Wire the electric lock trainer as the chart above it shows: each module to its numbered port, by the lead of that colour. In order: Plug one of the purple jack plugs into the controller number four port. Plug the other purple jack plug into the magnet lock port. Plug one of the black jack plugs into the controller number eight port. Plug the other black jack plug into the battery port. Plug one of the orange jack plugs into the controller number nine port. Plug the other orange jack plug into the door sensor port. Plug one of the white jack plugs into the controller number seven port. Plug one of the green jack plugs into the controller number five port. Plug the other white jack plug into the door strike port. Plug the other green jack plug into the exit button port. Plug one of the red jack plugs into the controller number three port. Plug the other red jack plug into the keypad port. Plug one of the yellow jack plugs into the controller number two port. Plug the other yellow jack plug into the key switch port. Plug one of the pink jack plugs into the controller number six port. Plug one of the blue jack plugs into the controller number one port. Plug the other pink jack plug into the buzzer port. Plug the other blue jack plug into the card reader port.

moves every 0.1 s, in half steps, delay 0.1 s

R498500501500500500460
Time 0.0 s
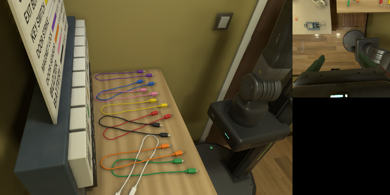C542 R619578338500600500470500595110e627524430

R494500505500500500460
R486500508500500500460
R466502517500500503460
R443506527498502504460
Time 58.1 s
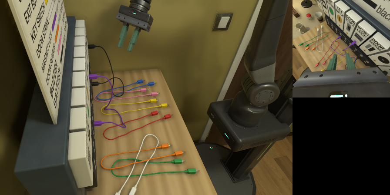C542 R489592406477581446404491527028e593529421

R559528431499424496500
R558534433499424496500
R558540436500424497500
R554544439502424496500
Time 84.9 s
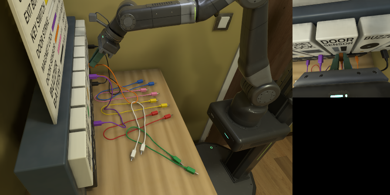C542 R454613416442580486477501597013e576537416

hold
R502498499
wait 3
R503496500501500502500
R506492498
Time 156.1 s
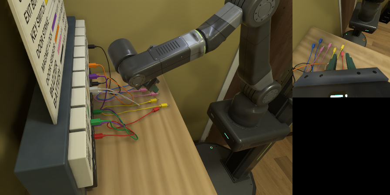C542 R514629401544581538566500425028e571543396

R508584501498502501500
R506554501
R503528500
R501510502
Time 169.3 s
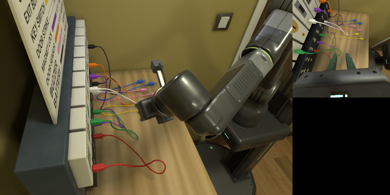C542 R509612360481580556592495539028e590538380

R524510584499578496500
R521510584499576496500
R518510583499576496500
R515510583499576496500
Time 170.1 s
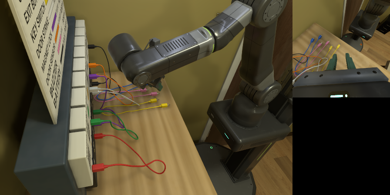C542 R516617397548580535570489430028e572542397

R504550564499554498500
R507576551497544500500
R509588530498524501500
R511584512501508502500
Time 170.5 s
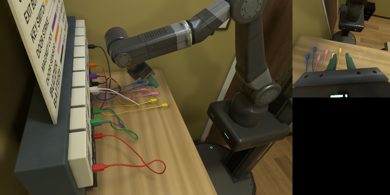C542 R516630409558580514540487409028e566544405

R510560500
R504532499
R503512500
hold
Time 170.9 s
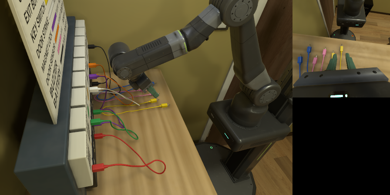C542 R518641410558580514539488409028e563546404

hold
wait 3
R502500499
R503500498
hold
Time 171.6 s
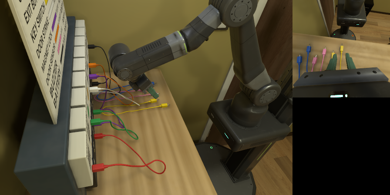C542 R518642410558580514539488409028e563547404

hold
hold
R506504501
R512514503
R526530506
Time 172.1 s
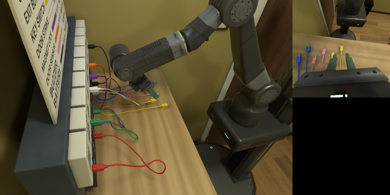C542 R518643410558580514539488409028e563546404

R537546508
R541552510
R539548509
R532536507
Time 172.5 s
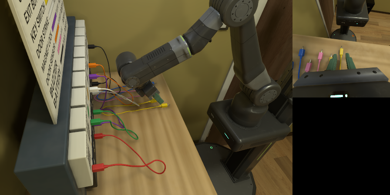C542 R526652411558580514539488409028e563546404

R522524504
R511514502500502500500
R506508501
hold
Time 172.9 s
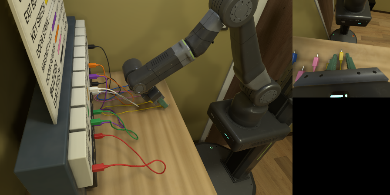C542 R529657412558580514538488408028e563547404

hold
R503498500
hold
R503498500500500500472
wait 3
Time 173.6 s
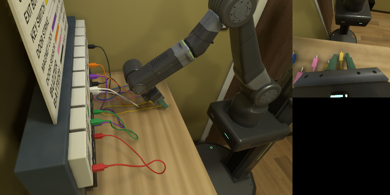C542 R530658412558580514538488408027e563547404

hold
hold
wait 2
R503494500
R503484500
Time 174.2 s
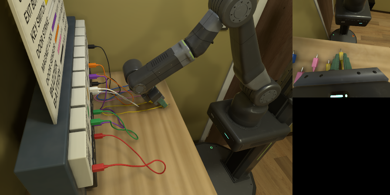C542 R530658412558580514538488408013e563547404

R500466500
R500446500
R497414500
R495388496500498500500
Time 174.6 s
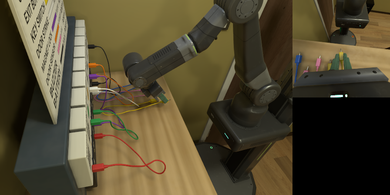C542 R529646412558580513538488408013e569542405

R492378489500494500500
R488384477499486498500
R485420449499466498500
R484462420502446499500
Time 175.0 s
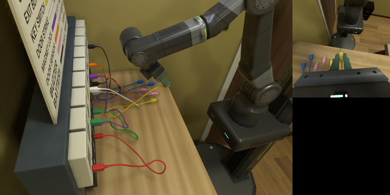C542 R526623407556581520550487414013e577537404

R486492412502432499500
R489508419500426500500
R490514431500424500500
R490512438500422500500
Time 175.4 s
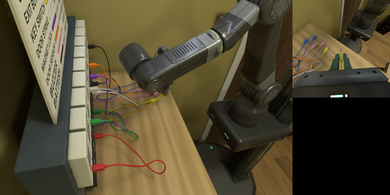C542 R523623391541580544583488445013e579539394

R491510443498422501500
R492510444498422501500
R493510449500422500500
R492510451500422500500
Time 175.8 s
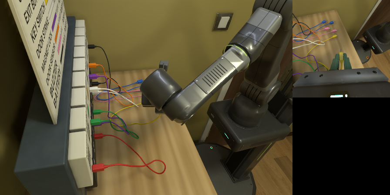C542 R521625378510580559599487500013e586538385

R493508453498420501500
R493506456498420501500
R492506459498420501500
R492508459498422501500
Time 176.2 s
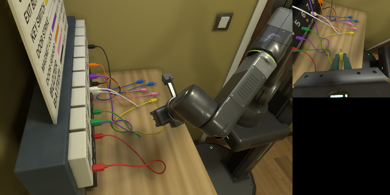C542 R519628366471580553577487562013e597534385

R494506460498422501500
R495506462500420500500
R491506464500420500500
R483508463497420500500
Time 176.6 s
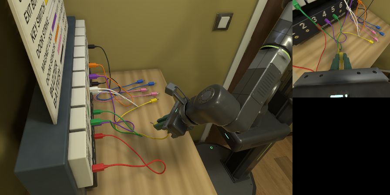C542 R517629357446579528529487595013e604530391

R469510461497422500500
R454512460498428501500
R421512463498452501500
R392514467498478501500
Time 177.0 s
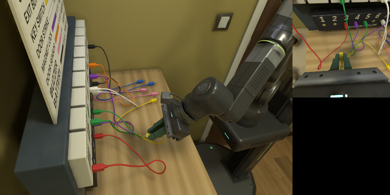C542 R507632348439580498480487597013e600531393

R380518471
R386520476498500501500
R412524487
R442528498
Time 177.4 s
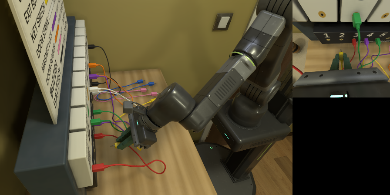C542 R485636343440580495476488596013e588537385

R468522501
R486514501
R496506501500500500500
hold
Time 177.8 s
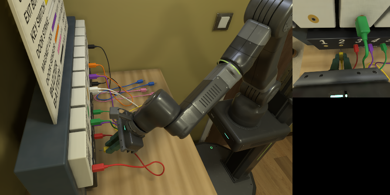C542 R479641342439579496477488597013e580542382

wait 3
R502498503
R501498504
hold
hold
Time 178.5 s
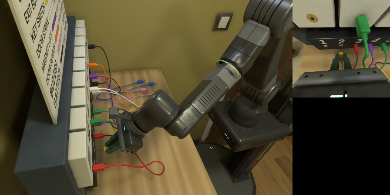C542 R479641343440580496477488597013e580542382

hold
R500498503
R496500501
R493500500
R490498500
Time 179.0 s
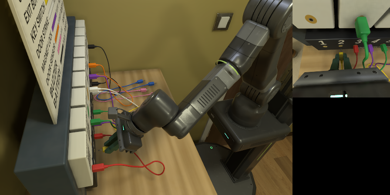C542 R478641342440580496477488597013e579543382

R490496500
R493498500
R493500500
R490498500
